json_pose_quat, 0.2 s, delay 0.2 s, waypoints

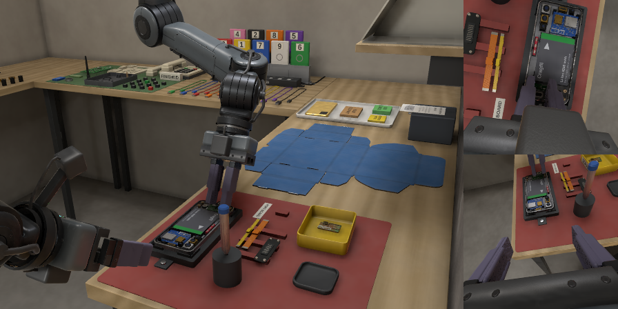R 272 -216 103, 0 82 -57, 100 0 -1, 90. L 284 58 42, 0 -49 -87, -100 0 0, 19. Base. Camera 641 -583 426, -42 83 -37, 89 45 -2
{"right": {"position": [0.272, -0.216, 0.103], "rotation": [0.329, -0.628, -0.627, -0.324], "gripper": 0.090}, "left": {"position": [0.284, 0.058, 0.042], "rotation": [0.180, 0.685, -0.683, 0.181], "gripper": 0.019}, "base": [0.000, 0.000, 0.000]}

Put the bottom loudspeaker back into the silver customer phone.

{"right": {"position": [0.272, -0.215, 0.102], "rotation": [0.331, -0.626, -0.626, -0.326]}, "left": {"position": [0.285, 0.058, 0.037], "rotation": [0.182, 0.684, -0.682, 0.183], "gripper": 0.014}, "base": [0.000, 0.001, 0.000]}
